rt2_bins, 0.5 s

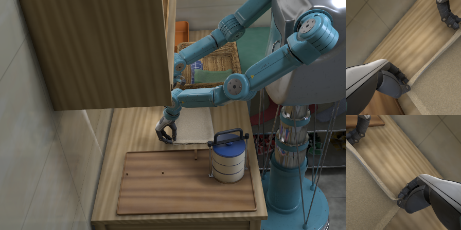R 525 -126 25, -35 -3 -94, 93 9 -35, 1, tips 16 42 122, 22 59 125, 4 57 125. L 525 99 24, -35 4 -94, -93 10 35, 2, tips 16 -40 123, 21 -58 126, 4 -57 124. Base. Camera 410 1417 1221, 6 -78 -63, -100 -2 -7

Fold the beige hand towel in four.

0 143 128 127 129 106 127 179 128 120 128 127 139 127 129 140 128 143 128 127 125 106 128 190 128 137 128 128 120 128 128 120 128 128 128 128
